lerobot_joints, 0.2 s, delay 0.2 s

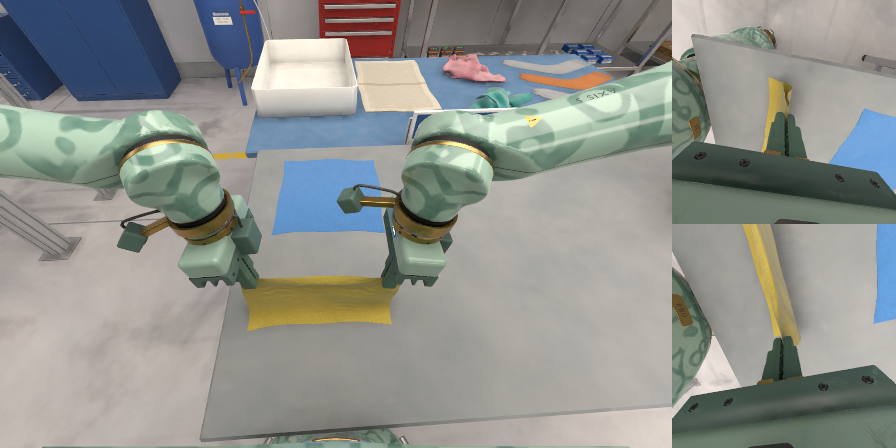R joints 117 32 -110 128 -102 77 -20, 347 -82 102, -8 12 -99, 100 0 -8, 2. L joints 114 44 -108 133 -106 83 -28, 346 131 103, -8 -13 -99, 100 0 -8, 2. Torso joints 290. Base. Head 0 52. Camera 161 0 468, 62 0 -78, 0 -100 0
{"right_j1.pos": 116.6, "right_j2.pos": 32.2, "right_j3.pos": -110.3, "right_j4.pos": 128.1, "right_j5.pos": -101.8, "right_j6.pos": 77.1, "right_j7.pos": -20.4, "right_grip.pos": 2, "left_j1.pos": 113.7, "left_j2.pos": 43.9, "left_j3.pos": -107.8, "left_j4.pos": 132.6, "left_j5.pos": -106.3, "left_j6.pos": 83.2, "left_j7.pos": -28.1, "left_grip.pos": 2, "t1.pos": 289.7, "forward.pos": 0.0, "left.pos": 0.0, "turn_left.pos": 0.0, "pan.pos": 0.0, "tilt.pos": 51.5}

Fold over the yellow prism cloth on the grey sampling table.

{"right_j1.pos": 112.3, "right_j2.pos": 30.3, "right_j3.pos": -111.5, "right_j4.pos": 114.6, "right_j5.pos": -94.5, "right_j6.pos": 79.4, "right_j7.pos": -35.0, "right_grip.pos": 0, "left_j1.pos": 110.8, "left_j2.pos": 40.2, "left_j3.pos": -110.1, "left_j4.pos": 118.5, "left_j5.pos": -98.3, "left_j6.pos": 83.9, "left_j7.pos": -40.7, "left_grip.pos": 1, "t1.pos": 288.4, "forward.pos": 0.1, "left.pos": 0.0, "turn_left.pos": 0.0, "pan.pos": 0.0, "tilt.pos": 51.5}
